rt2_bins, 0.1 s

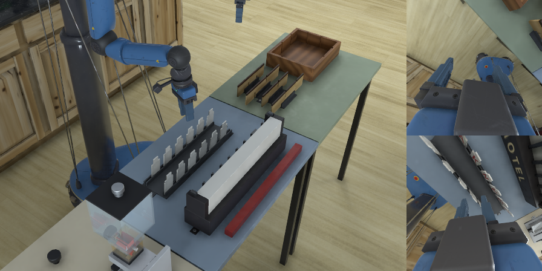R 358 -346 184, 11 -4 -99, 57 -82 10, 32. L 501 395 202, 0 0 -100, 0 -100 0, 94. Base. Camera 552 -1627 1202, -8 75 -65, 99 11 0

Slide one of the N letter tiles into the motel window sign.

0 136 124 124 129 131 142 169 128 128 128 128 128 128 0 128 128 128
